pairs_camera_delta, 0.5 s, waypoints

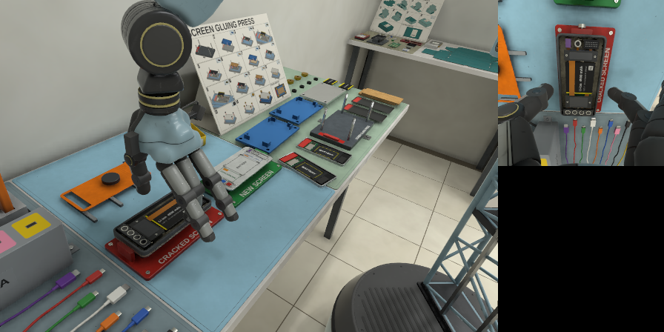R -150 57 608, -9 83 55, 82 38 -44, 92, tips 0 -59 176, 30 124 157, 0 56 178, -30 124 157. Camera 1285, 10 -82 -56

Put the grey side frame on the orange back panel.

position x=+0 y=+0 z=+0 rotation rx=+0.0 ry=+0.1 rz=-0.1 thumb thumb_x=+0 thumb_y=+0 thumb_z=+0 index index_x=+0 index_y=+0 index_z=+0 middle middle_x=+0 middle_y=+0 middle_z=+0 ring ring_x=+0 ring_y=+0 ring_z=+0
